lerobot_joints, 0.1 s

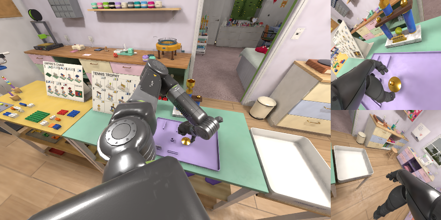R joints 97 50 -62 113 -107 100 -124, 457 -210 381, 0 0 -100, 100 0 0, 96, tips 15 -12 123, 21 106 124, 4 106 125, -13 107 122, -28 104 102. L joints 96 64 -126 129 61 -101 165, 293 371 67, 0 0 -100, 9 -100 0, 61, tips 15 -9 125, 23 -84 126, 7 -84 126, -10 -40 66, -22 -39 59. Torso joints 335. Base. Head 66 42. Camera 33 77 613, 29 67 -68, 91 -41 -1
{"right_j1.pos": 97.0, "right_j2.pos": 50.2, "right_j3.pos": -62.1, "right_j4.pos": 112.8, "right_j5.pos": -106.7, "right_j6.pos": 100.2, "right_j7.pos": -123.6, "right_grip.pos": 100, "right_thumb_x.pos": 15.0, "right_thumb_y.pos": -12.0, "right_thumb_z.pos": 123.1, "right_index_x.pos": 21.1, "right_index_y.pos": 105.6, "right_index_z.pos": 124.2, "right_middle_x.pos": 4.0, "right_middle_y.pos": 106.3, "right_middle_z.pos": 125.3, "right_ring_x.pos": -12.5, "right_ring_y.pos": 106.7, "right_ring_z.pos": 121.6, "right_little_x.pos": -28.1, "right_little_y.pos": 104.4, "right_little_z.pos": 102.2, "left_j1.pos": 96.1, "left_j2.pos": 64.1, "left_j3.pos": -126.1, "left_j4.pos": 129.4, "left_j5.pos": 61.0, "left_j6.pos": -100.6, "left_j7.pos": 165.4, "left_grip.pos": 63, "left_thumb_x.pos": 15.3, "left_thumb_y.pos": -8.5, "left_thumb_z.pos": 124.8, "left_index_x.pos": 23.4, "left_index_y.pos": -84.3, "left_index_z.pos": 125.7, "left_middle_x.pos": 6.6, "left_middle_y.pos": -84.1, "left_middle_z.pos": 125.8, "left_ring_x.pos": -10.2, "left_ring_y.pos": -39.9, "left_ring_z.pos": 66.0, "left_little_x.pos": -21.8, "left_little_y.pos": -38.9, "left_little_z.pos": 59.1, "t1.pos": 334.8, "forward.pos": 0.0, "left.pos": 0.0, "turn_left.pos": 0.0, "pan.pos": 65.7, "tilt.pos": 42.3}

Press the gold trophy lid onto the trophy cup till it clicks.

{"right_j1.pos": 97.0, "right_j2.pos": 50.2, "right_j3.pos": -62.1, "right_j4.pos": 112.8, "right_j5.pos": -106.7, "right_j6.pos": 100.2, "right_j7.pos": -123.6, "right_grip.pos": 100, "right_thumb_x.pos": 14.9, "right_thumb_y.pos": -12.0, "right_thumb_z.pos": 123.1, "right_index_x.pos": 21.1, "right_index_y.pos": 105.6, "right_index_z.pos": 124.3, "right_middle_x.pos": 3.9, "right_middle_y.pos": 106.3, "right_middle_z.pos": 125.3, "right_ring_x.pos": -12.6, "right_ring_y.pos": 106.7, "right_ring_z.pos": 121.6, "right_little_x.pos": -28.2, "right_little_y.pos": 104.3, "right_little_z.pos": 102.2, "left_j1.pos": 95.8, "left_j2.pos": 64.1, "left_j3.pos": -126.2, "left_j4.pos": 129.3, "left_j5.pos": 60.7, "left_j6.pos": -100.4, "left_j7.pos": 165.4, "left_grip.pos": 57, "left_thumb_x.pos": 15.3, "left_thumb_y.pos": -11.5, "left_thumb_z.pos": 124.8, "left_index_x.pos": 23.5, "left_index_y.pos": -80.4, "left_index_z.pos": 125.7, "left_middle_x.pos": 6.6, "left_middle_y.pos": -78.7, "left_middle_z.pos": 125.8, "left_ring_x.pos": -10.3, "left_ring_y.pos": -40.4, "left_ring_z.pos": 65.4, "left_little_x.pos": -21.6, "left_little_y.pos": -39.0, "left_little_z.pos": 59.1, "t1.pos": 334.8, "forward.pos": 0.0, "left.pos": 0.0, "turn_left.pos": 0.0, "pan.pos": 65.7, "tilt.pos": 42.3}
